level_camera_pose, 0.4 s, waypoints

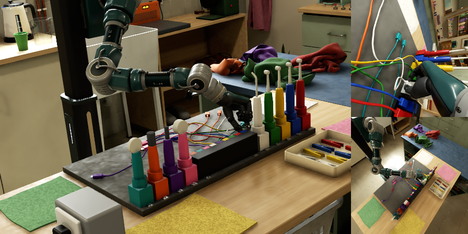R 162 650 1619, 28 86 -42, 78 5 62, 1, tips 15 37 124, 16 60 125, 7 46 63, -10 43 55, -22 42 50. Base. Camera 710, -3 34 94, 100 8 0
R540663655528586458578505562001t500500500i500500500m500500500r500500500l500500500 B500500500

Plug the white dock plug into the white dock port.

R541662654528586458578505562000t501509497i501490497m500499501
